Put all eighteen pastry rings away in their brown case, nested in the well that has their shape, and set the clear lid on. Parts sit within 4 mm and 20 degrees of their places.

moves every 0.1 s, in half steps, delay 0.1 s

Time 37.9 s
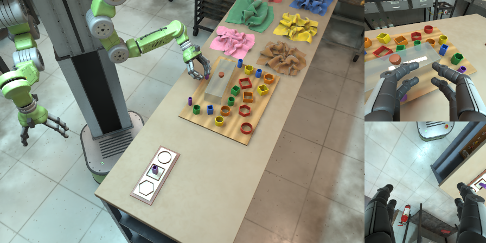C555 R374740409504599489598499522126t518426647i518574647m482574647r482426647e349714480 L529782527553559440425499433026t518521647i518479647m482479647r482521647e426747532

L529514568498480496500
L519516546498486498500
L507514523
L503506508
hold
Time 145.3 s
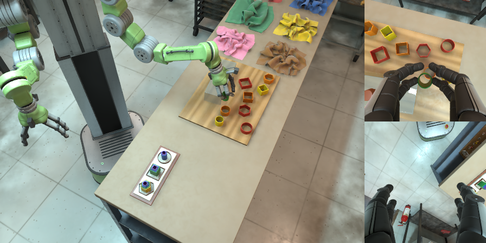C555 R374740409504599489598499522126t518426647i518574647m482574647r482426647e349713480 L550772482543590488471501404008t518514644i518490643m482478646r482522646e459740523

L418500424500520502500e462510494
L418502424500520502500e464506494
L420504426500520500500e470506497
L420502426498520500500e474504495
L420502426498520502500e479504494
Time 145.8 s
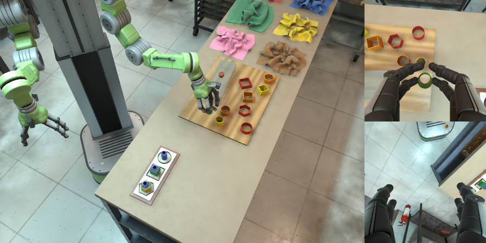C555 R374740409504599489598499522126t518426647i518574647m482574647r482426647e349713480 L530773462540590481455501411008t518514644i518490643m482478646r482522646e450742522

L420502425498520502500e483502490
L418502424500520502500e485500488
L420502426500520500500e485498486
L420502426500520500500e488498485
L420502426500520502500e490498481
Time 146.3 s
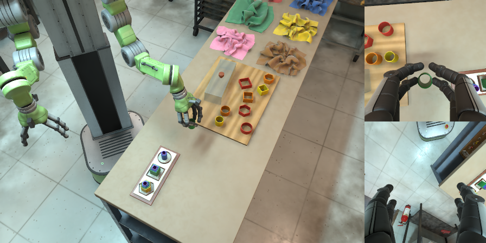C555 R374740409504599489598499522126t518426647i518574647m482574647r482426647e349713480 L509774442536590474440501420008t518514644i518490643m482478646r482522646e446742519

L420502426498520502500e493498477
L420502426498520502500e493496473
L422504429500520502500e491496471
L427504433500518500500e493494469
L436508442500516500500e493496471
